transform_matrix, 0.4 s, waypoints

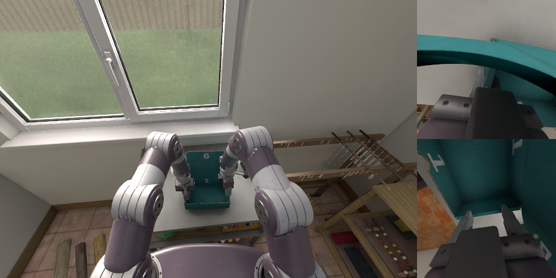R 448 -102 87, 0 -8 -100, 100 4 0, 66. L 442 120 28, 0 0 -100, 3 -100 0, 13. Base. Camera 22 1 853, 72 0 -69, 0 -100 0
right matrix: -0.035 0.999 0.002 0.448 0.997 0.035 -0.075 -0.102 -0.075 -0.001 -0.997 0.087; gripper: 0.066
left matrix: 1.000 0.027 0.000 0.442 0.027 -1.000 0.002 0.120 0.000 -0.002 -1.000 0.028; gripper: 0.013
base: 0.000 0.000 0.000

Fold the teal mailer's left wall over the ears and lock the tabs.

right matrix: -0.029 1.000 -0.006 0.446 0.997 0.028 -0.074 -0.104 -0.074 -0.008 -0.997 0.077
left matrix: 1.000 0.027 -0.001 0.442 0.027 -1.000 0.001 0.120 -0.001 -0.001 -1.000 0.017; gripper: 0.009
